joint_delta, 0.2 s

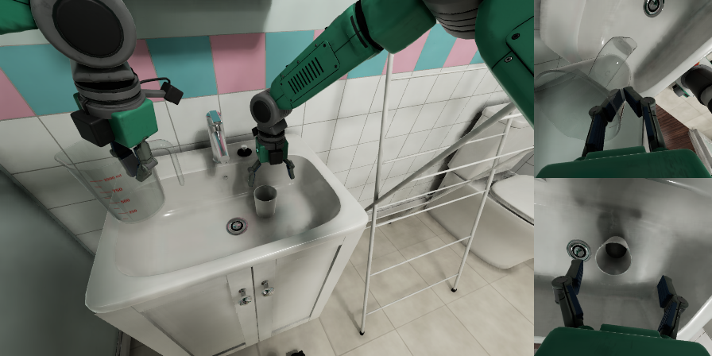R joints 124 3 27 86 -34 -47 38, 561 -148 133, 0 -1 -100, 0 -100 1, 104. L joints 139 16 56 107 -58 -72 34, 448 118 313, 14 17 -98, -60 -77 -22, 6. Torso joints 234. Base. Head -15 41. Camera 126 -21 544, 72 -19 -67, -25 -97 0

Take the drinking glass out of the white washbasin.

R482479502489501514513500 L518534491524496490487494 B500500500
